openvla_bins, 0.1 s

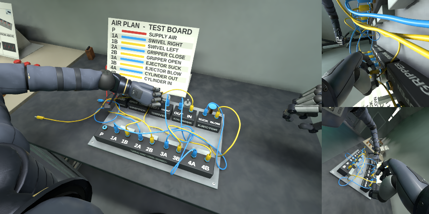R 313 39 377, -36 42 83, -88 -44 -16, 13, tips 17 27 106, 17 67 108, 6 43 74, -10 40 66, -22 39 60. L -4 -34 645, 66 -3 75, -66 -51 56, 0, tips 13 -36 105, 19 -56 107, 7 -46 62, -10 -43 56, -22 -42 51. Base. Head 26 49. Camera 525, 0 -66 -75

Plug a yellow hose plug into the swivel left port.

128 128 128 128 128 128 35 128 128 128 128 128 128 128 128 128 128 128 128 128 128 128 128 126 125 128 128 128 0 128 128 128 128 128 128 128 128 128 128 128 128 128 128 128 128 128 128 128 128
